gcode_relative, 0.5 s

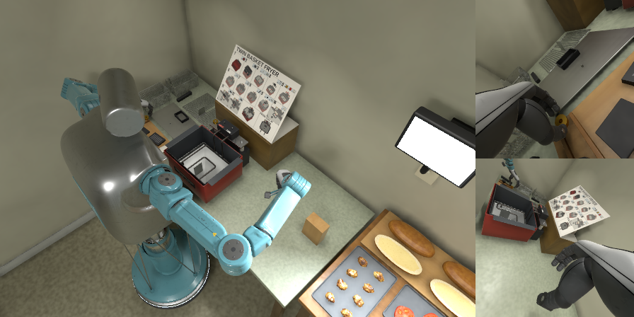R 401 -420 1133, 0 1 -100, 64 76 0, 58, tips 15 10 124, 21 84 125, 4 83 125. L 344 581 837, 0 0 -100, -100 8 0, 29, tips 16 -28 123, 21 -71 125, 4 -72 125. Base. Camera -139 -799 2139, 41 47 -78, 75 -66 -1

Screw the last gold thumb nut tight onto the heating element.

T1 G91 G1 X0.0 Y0.0 Z0.0 A0.0 B0.0 C0.0 S58.6
T2 G91 G1 X0.6 Y-0.5 Z-11.4 A0.3 B-0.3 C0.0 S37.0
T2 M100 (thumb) -0.5 1.2 0.6
T2 M100 (index) 0.0 1.1 -0.2
T2 M100 (middle) 0.0 0.7 0.5
